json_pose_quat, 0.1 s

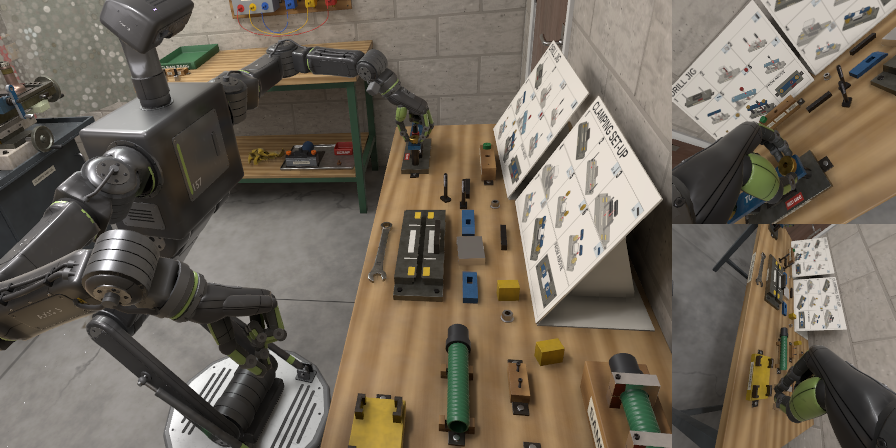R 452 -449 202, 35 -20 -91, 40 91 -4, 0, tips 14 37 123, 19 48 125, 6 44 68, -10 41 60, -22 40 55. L 441 464 99, -1 0 -100, -99 -11 1, 22, tips 17 -30 124, 24 -66 125, 6 -67 124, -9 -40 59, -21 -39 53. Base. Camera 748 -837 703, -34 77 -54, 94 33 -12
{"right": {"position": [0.452, -0.449, 0.202], "rotation": [0.198, 0.198, 0.958, -0.062], "gripper": 0.000, "thumb": [0.014, 0.037, 0.123], "index": [0.019, 0.048, 0.125], "middle": [0.006, 0.044, 0.068], "ring": [-0.010, 0.041, 0.060], "little": [-0.022, 0.040, 0.055]}, "left": {"position": [0.441, 0.464, 0.099], "rotation": [0.004, 0.744, -0.668, -0.002], "gripper": 0.022, "thumb": [0.017, -0.030, 0.124], "index": [0.024, -0.066, 0.125], "middle": [0.006, -0.067, 0.124], "ring": [-0.009, -0.040, 0.059], "little": [-0.021, -0.039, 0.053]}, "base": [0.000, 0.000, 0.000]}

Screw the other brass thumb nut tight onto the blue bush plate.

{"right": {"rotation": [0.197, 0.198, 0.958, -0.062], "thumb": [0.015, 0.040, 0.122], "index": [0.019, 0.051, 0.125], "ring": [-0.010, 0.042, 0.061], "little": [-0.021, 0.040, 0.055]}, "left": {"position": [0.442, 0.463, 0.099], "rotation": [0.004, 0.614, -0.789, 0.002], "gripper": 0.007, "thumb": [0.017, -0.050, 0.117], "index": [0.023, -0.056, 0.122], "middle": [0.005, -0.058, 0.121], "ring": [-0.010, -0.041, 0.058], "little": [-0.021, -0.040, 0.052]}}
